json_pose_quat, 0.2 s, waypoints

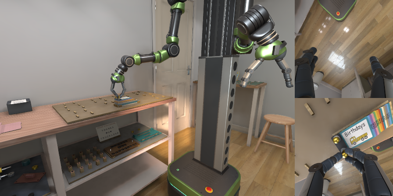R 527 -353 95, 0 0 -100, -91 41 0, 5, tips 0 -12 145, 12 11 146, -12 10 147. L 321 392 213, 0 0 -100, -58 82 0, 126, tips 0 75 145, 12 -74 147, -12 -74 147. Base. Camera 1018 530 295, -63 -75 -22, -76 65 -3
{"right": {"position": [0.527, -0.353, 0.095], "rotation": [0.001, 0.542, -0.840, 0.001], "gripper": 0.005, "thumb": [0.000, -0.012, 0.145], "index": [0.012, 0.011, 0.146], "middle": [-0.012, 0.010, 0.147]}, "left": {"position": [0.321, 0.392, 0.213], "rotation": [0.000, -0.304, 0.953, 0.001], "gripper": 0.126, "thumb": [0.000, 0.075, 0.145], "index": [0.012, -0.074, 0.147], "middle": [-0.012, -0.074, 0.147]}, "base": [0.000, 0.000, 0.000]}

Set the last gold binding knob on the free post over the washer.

{"right": {"position": [0.527, -0.356, 0.093], "gripper": 0.000, "thumb": [0.000, -0.004, 0.142], "index": [0.012, 0.004, 0.144], "middle": [-0.012, 0.003, 0.144]}, "left": {"position": [0.321, 0.391, 0.213]}}
